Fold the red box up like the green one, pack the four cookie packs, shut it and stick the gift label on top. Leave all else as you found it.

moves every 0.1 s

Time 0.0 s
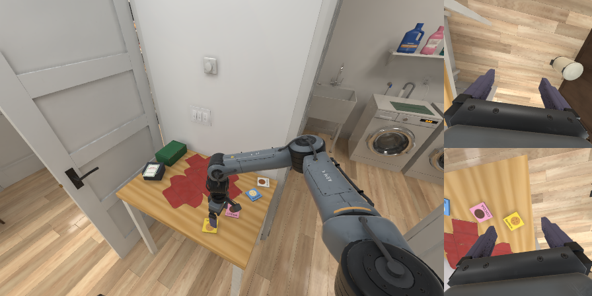C537 R499682366500600500456500410094e565584356 L439675269500600500456500410094e481650194 E437537

L500500500500500500468
R497500492500496500500 L496503494501501503500
R493500480500490500500 L489509484503504507500
R488501464500482500500 L479516471505507511500
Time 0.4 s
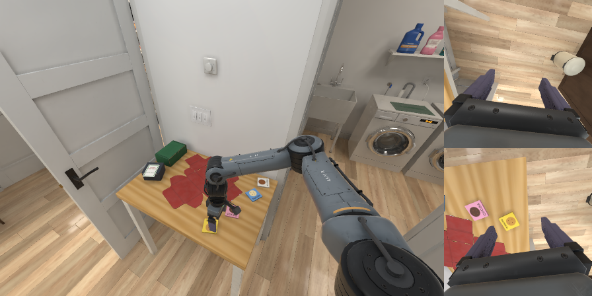C537 R497682360500600500465500406094e564584356 L435677264493600503452499412089e481652190 E437537

R484501451500474500500 L471522460507509516500
R481501443500470500500 L467525454508510520500
R481501441500469500500 L467525453508510521500
R481500442500469500500e465504498 L467523454507511520500
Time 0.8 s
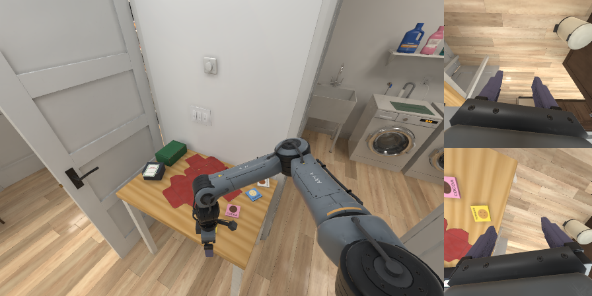C537 R489682335500600500511501401094e556586356 L421688244466592517440493420062e484658162 E437537

R481500443500470500500e460504496 L467522455506513518500
R483500451499474500500e464504495 L474515467505513510500
R488501463499480499500e470501495 L485507482503513499500e545508529
R491500474500485500500e473496495 L492503492502514492500e540506564
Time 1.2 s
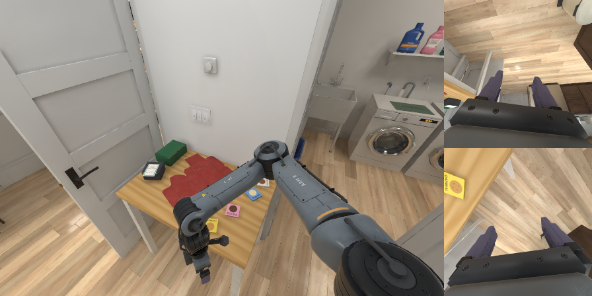C537 R483683315500600500545500411094e540588354 L412694231463588530426492434062e498660154 E437537

R490499475500486500500e475497494 L494503492501514490500e523498578
R488500466500482500500e468496491 L496503492501511491500e507493566
R484500454500476500500e455494485 L500502496
R486500457500477500500e458497483 L500500498500502499500
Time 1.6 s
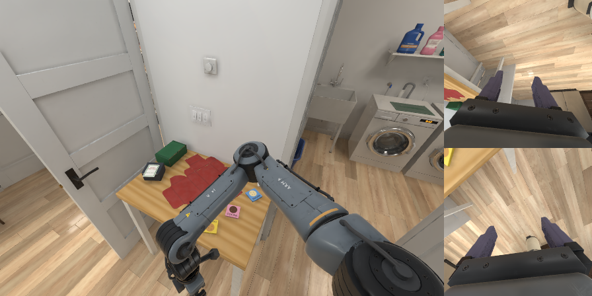C537 R477682298500600501570500429094e525585349 L411694229476590536417501444062e504658180 E437537

R493500476499488500500
R499500495
R500500501500500500500
hold
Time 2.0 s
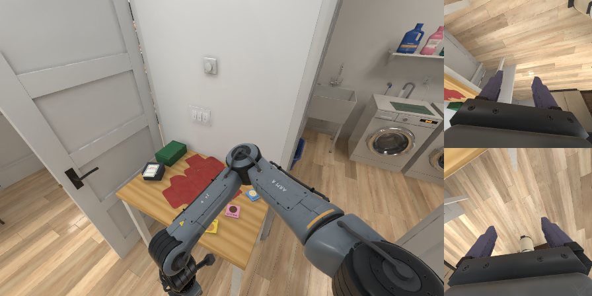C537 R476683295500600500575500433094e519585347 L411694229476590536417501444062e504658181 E437537

hold
hold
hold
R500500501
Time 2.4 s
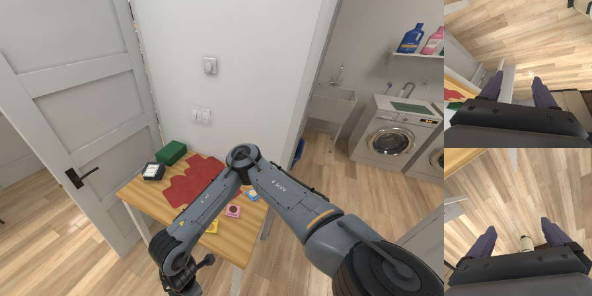C537 R476683295500600500575500433094e519585347 L411694229476590536417501444062e504658181 E437537

hold
hold
hold
hold
Le492501494
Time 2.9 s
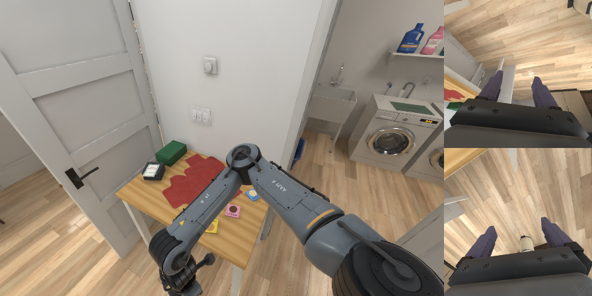C537 R476683295500600500575500433094e520585347 L411694229476590536417501444062e504658181 E437537

Le486502490
Le485502490
Le485501491
Le484501489
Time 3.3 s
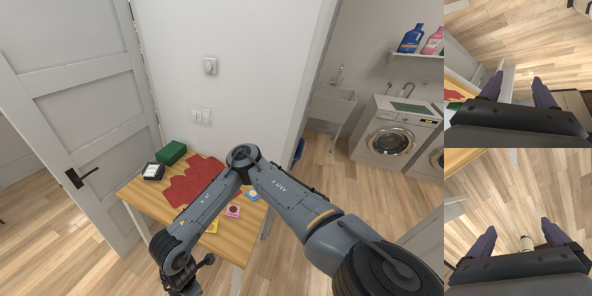C537 R476683295500600500575500433094e519586347 L411694229476590536417500444062e498659175 E437537

Le482501486
Le480500482
Le479499478
Le478498475
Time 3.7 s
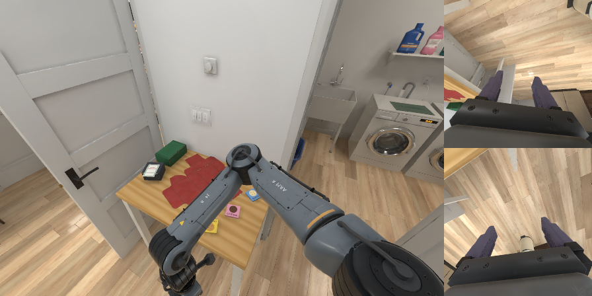C537 R476683295500600500575500433094e520585347 L411694229476590536417500444062e489659167 E437537

Le476496473
Le475493471
Le474491470
Le473489471
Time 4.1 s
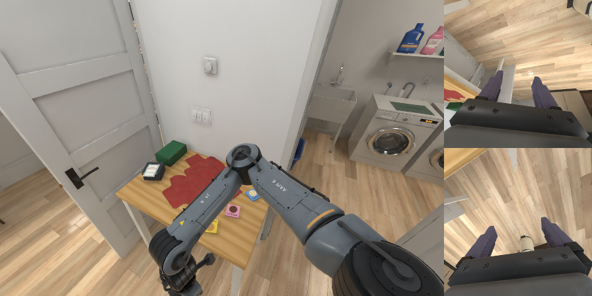C537 R476683295500600500575500433094e520585347 L411694229476590536417500444062e479656154 E437537

Le472486472
L500499500500500500500e472483473
Le472482475
Le472480478
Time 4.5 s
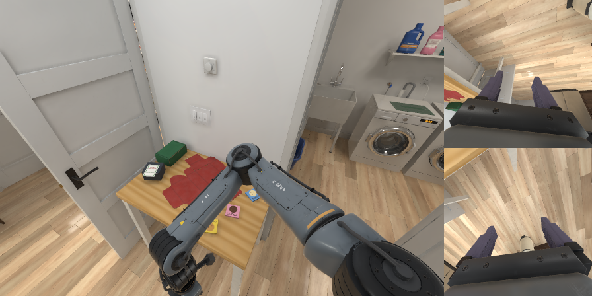C537 R476683295500600500575500433094e520585347 L411694229476590536417500444062e467649142 E437537

Le472478480
L500500501e473477483
Le474476485
Le475475488
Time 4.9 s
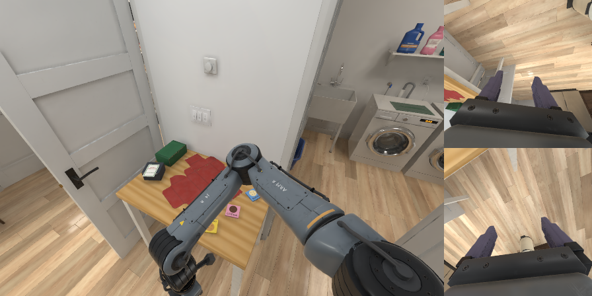C537 R476683295500600500575500433094e520586347 L411694229476590536417500444062e455639134 E437537

Le476475490
Le477475492
Le478475494
Le480475496
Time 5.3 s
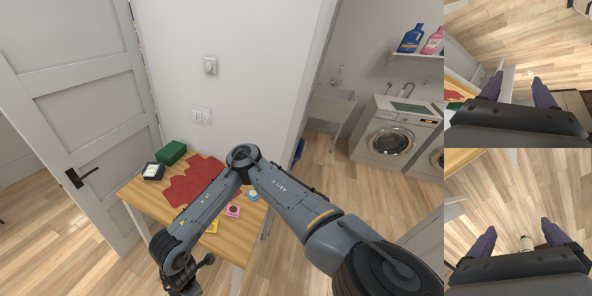C537 R476682295500600500575500433094e520585347 L411694229476590536417500444062e445628130 E437537

Le481475498
R500500498500499500500 L499499499499501500500e482476501
R497500489500494500500 L497495495494506499500e483481508
R492500477500488500500 L495490492488512498500e483485517
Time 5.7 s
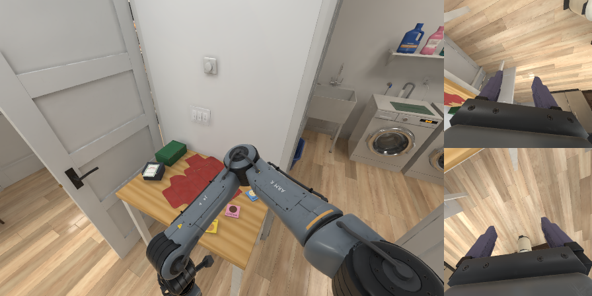C537 R476683292500600500579500438094e518586346 L410693228479592532414498449062e437618131 E437537

R486500462500480500500e461492477 L491483489482520496500e479482530
R483500452500474500500e452490468 L488477485478526494500e472468538
R481500449500472500500e454496463 L485473482478531493500e470453537
R483501447500472500500 L483470481481534493500e474445533
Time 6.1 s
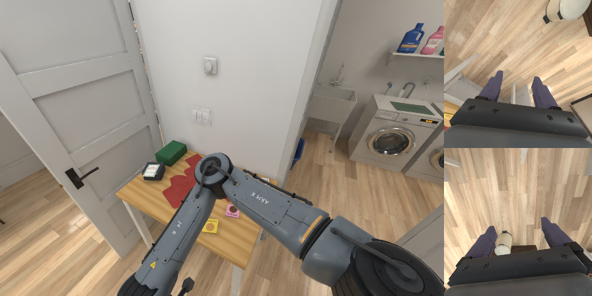C537 R469683271500600500596500473094e500583333 L405683221495600508401496490062e425605145 E437537

R483500447500472500500 L481466481487537495500e481443520
R482500447500472500500 L479465483494538498500e488446506
R482500446499472500500 L482471485498532499500e494455498
R482500447499473500500 L488480490499523500500e497466499
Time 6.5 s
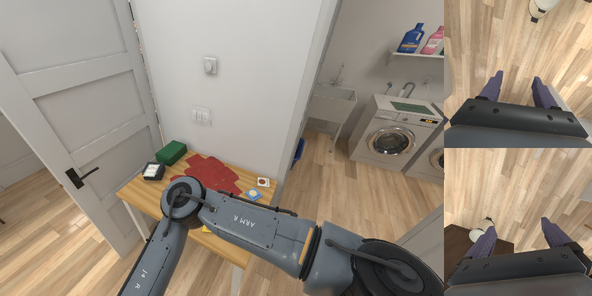C537 R461683247500600500599500516094e484584313 L397670214500600500408500539062e420582148 E437537

R483500448500473500500 L495490496500512500500e499481499
R483501449500473500500 L499497499e500494499
R487501458500478500500 Le499502500
R490499471500485501500 L500500500500500500500
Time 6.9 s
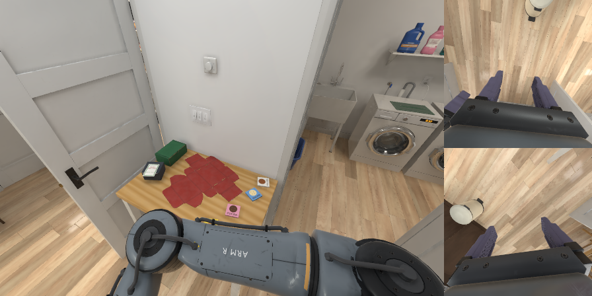C537 R455683227501600501587499550094e476583291 L396668213500600500411500545062e420577148 E437537

R495499486500492501500
R499500496
hold
R500500501499500500500
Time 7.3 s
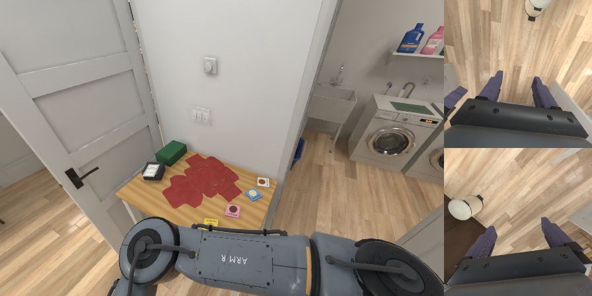C537 R454683225500600500584500554094e475583287 L396668213500600500411500546062e420577148 E437537

hold
hold
hold
B503497496
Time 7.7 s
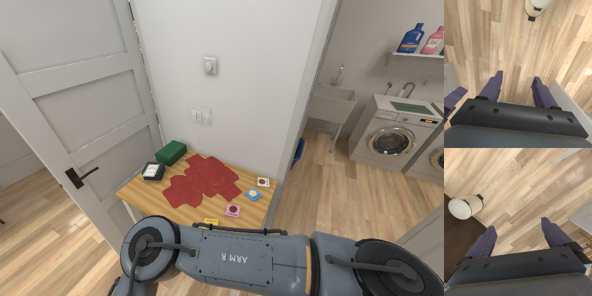C537 R454683224500600500584500554094e475583288 L396668213500600500411500546062e420577148 E437537

B509490488
B516483479
R499500503 B522476472
B527470465
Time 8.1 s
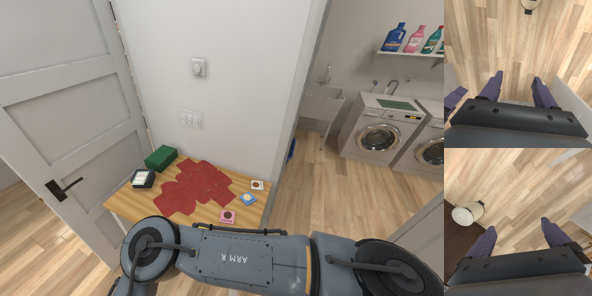C537 R454683224500600500584500554094e475583285 L396668213500600500411500546062e421577144 E437537

B531465458
B535460452
B538455447
B541452444
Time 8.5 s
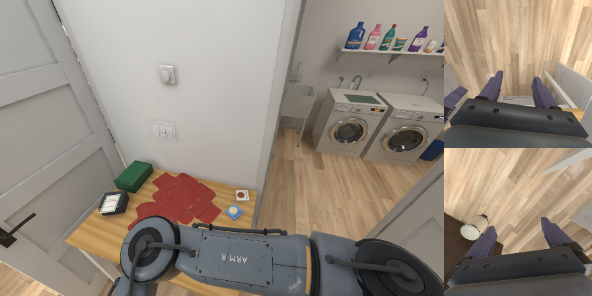C537 R454683224500600500584500554094e474583283 L396668213500600500411500546062e422577142 E437537

B543450441
B544449440
B544449440
B543449440
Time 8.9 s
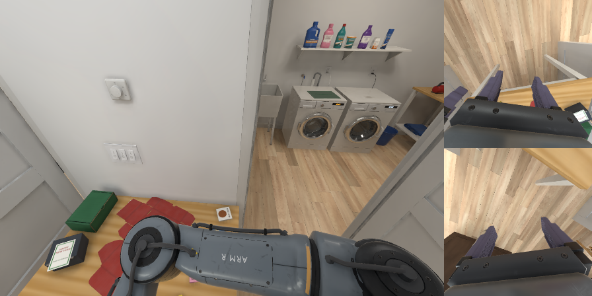C537 R454683225500600500584500554094e474583283 L396668213500600500411500546062e422577142 E437537

B542451442
B539454446
B536458450
B533462455
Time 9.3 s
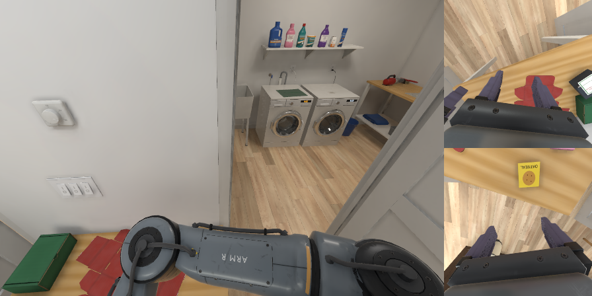C537 R454683225500600500584500554094e475583284 L396668213500600500411500546062e422577143 E437537

B529468462
B523474469
B516480476
B510486484
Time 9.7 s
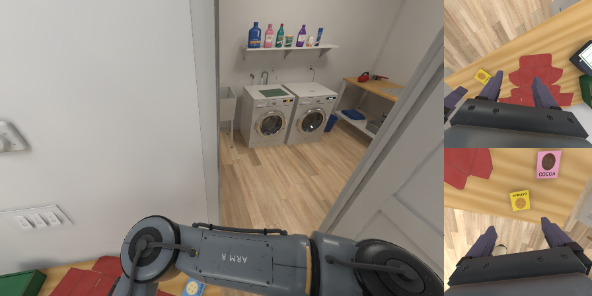C537 R454683225500600500584500554094e475583286 L396668213500600500411500546062e420577146 E437537

B505493492
L500500499
hold
hold
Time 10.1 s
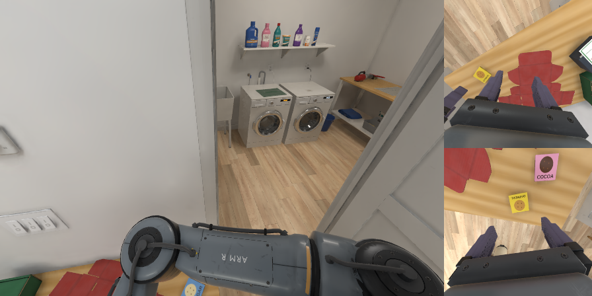C537 R454683224500600500584500554094e475583288 L396668213500600500411500545062e420577148 E437537

hold
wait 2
R500501500 L500501500
R500505500e500505500 L500505500e500505500
R500511500e500511500 L500511500e500511500
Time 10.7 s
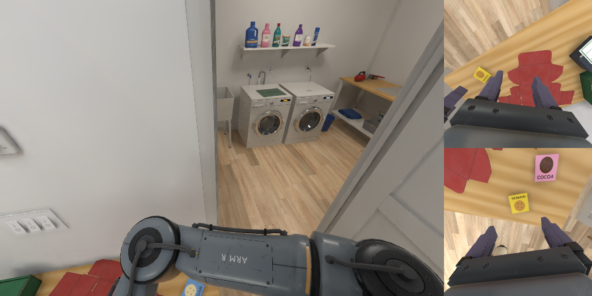C537 R454683225500600500584500554094e475583288 L396668213500600500411500545062e420577148 E437537

R501517500e500517500 L501517500e500517500
R500522500e500521500 L500522500e500521500
R500526500e500524499 L500526500e500523501
R500523500e500522500 L500523500e500522500
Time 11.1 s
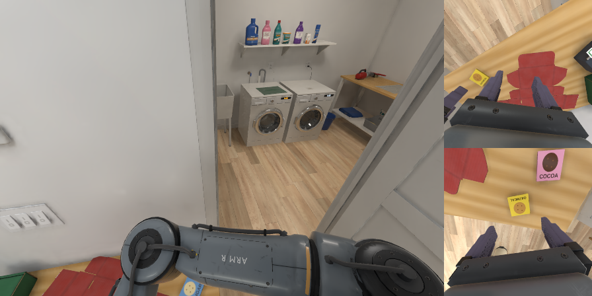C537 R454685225500600500584500554094e475584287 L396669213500600500411500545062e420578148 E437537

R500521500e500521500 L500521500e500521500
R499520500e500521500 L499520500e500521500
R500520500e500520500 L500520500e500520500
R500520500e500519500 L500519500e500519500
